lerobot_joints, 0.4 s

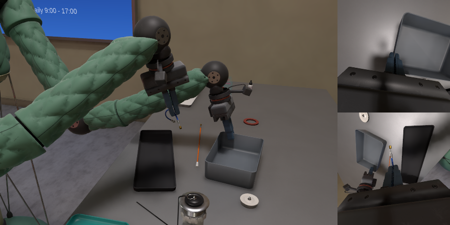R joints 54 17 -51 99 -130 101 115, 810 48 1017, 21 19 -96, -80 -54 -28, 3. L joints 35 -10 12 84 -11 -97 167, 943 242 873, 34 -2 -94, -4 -100 1, 2. Torso joints 750. Camera 1047 -639 1323, -32 86 -40, 94 35 1
{"right_j1.pos": 54.4, "right_j2.pos": 17.1, "right_j3.pos": -51.0, "right_j4.pos": 99.0, "right_j5.pos": -129.5, "right_j6.pos": 101.4, "right_j7.pos": 115.1, "right_grip.pos": 3, "left_j1.pos": 35.3, "left_j2.pos": -9.6, "left_j3.pos": 12.2, "left_j4.pos": 84.2, "left_j5.pos": -10.9, "left_j6.pos": -97.2, "left_j7.pos": 167.1, "left_grip.pos": 2, "t1.pos": 749.6}

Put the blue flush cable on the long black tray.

{"right_j1.pos": 51.8, "right_j2.pos": 16.8, "right_j3.pos": -52.4, "right_j4.pos": 102.5, "right_j5.pos": -130.9, "right_j6.pos": 101.4, "right_j7.pos": 118.4, "right_grip.pos": 0, "left_j1.pos": 35.2, "left_j2.pos": -9.4, "left_j3.pos": 11.8, "left_j4.pos": 84.0, "left_j5.pos": -11.4, "left_j6.pos": -96.9, "left_j7.pos": 167.1, "left_grip.pos": 0, "t1.pos": 749.7}
